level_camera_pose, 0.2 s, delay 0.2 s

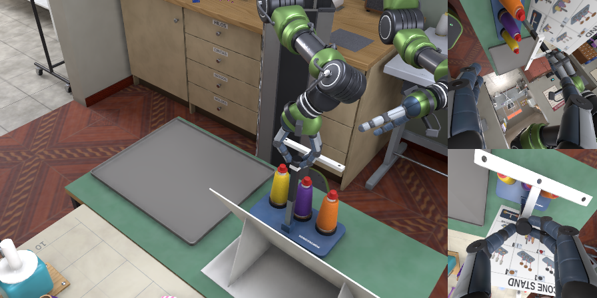R 171 696 814, 0 100 0, 96 0 -29, 18, tips 0 -18 144, 12 18 146, -12 17 146. L 356 647 873, -78 62 8, -49 -53 -70, 126, tips 0 75 145, 12 -74 147, -12 -74 147. Base. Camera 1787, 0 63 77, 100 0 0
R543674453500600500596500471018t500500500i500500500m500500500 L589662468422562508451447430126t500500500i500500500m500500500 B500500500

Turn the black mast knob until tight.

R543674453500600500583500556024t500498500i500503500m500504500
